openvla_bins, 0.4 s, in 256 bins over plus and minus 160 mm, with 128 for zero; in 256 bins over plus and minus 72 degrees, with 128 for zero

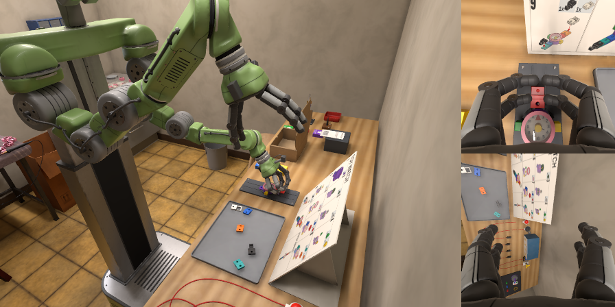R 79 -46 559, 47 79 39, 81 -21 -54, 126, tips 18 -74 147, 18 74 147, -18 74 147, -18 -74 147. L 224 146 1078, 58 80 16, -47 49 -74, 3, tips 18 12 128, 18 -7 127, -18 -17 131, -18 17 131. Base. Camera 748, -5 -85 -53

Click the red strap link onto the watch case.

128 128 128 128 128 128 255 128 128 128 128 128 128 128 128 128 128 128 128 128 132 129 128 128 128 5 128 128 128 128 128 128 128 128 128 128 128 128 128 128 128
